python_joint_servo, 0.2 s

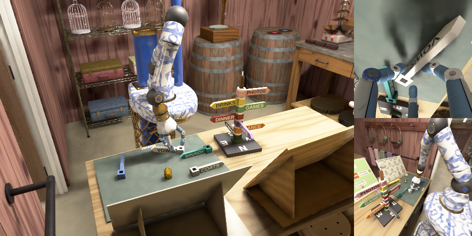R joints -10 34 -36 133 70 37 121, 397 -67 37, 13 23 -96, -90 43 -2, 44, tips 0 -25 147, 22 13 146, -34 20 147. Torso joints 589. Base. Camera 1335 -412 731, -82 32 -48, 38 92 -4
arm.servo_j([-0.175, 0.602, -0.630, 2.328, 1.216, 0.648, 2.108])
arm.gripper.move(0.044)
arm.move_thumb(0.000, -0.025, 0.147)
arm.move_index(0.022, 0.013, 0.146)
arm.move_middle(-0.034, 0.020, 0.147)
torso.move(0.589)
base.move(0.000, 0.000, 0.000)

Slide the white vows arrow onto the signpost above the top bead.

arm.servo_j([-0.161, 0.620, -0.614, 2.326, 1.250, 0.641, 2.076])
arm.move_thumb(0.000, -0.025, 0.146)
arm.move_index(0.023, 0.013, 0.146)
arm.move_middle(-0.034, 0.019, 0.147)
